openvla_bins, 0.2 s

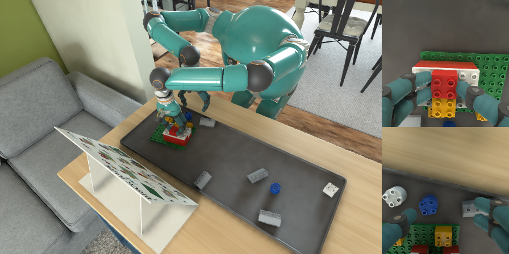R 16 -93 1049, 8 69 72, 94 20 -29, 71, tips 0 -45 145, 12 43 147, -12 43 147. L -66 7 956, 13 69 71, -90 -23 38, 27, tips 0 21 144, 12 -24 146, -12 -23 146. Base. Camera 775, -8 -69 -72

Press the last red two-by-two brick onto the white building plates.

128 128 128 128 128 128 144 128 128 128 128 128 128 128 128 128 128 125 124 128 128 128 62 128 131 128 128 125 128 128 125 128 128 128 128
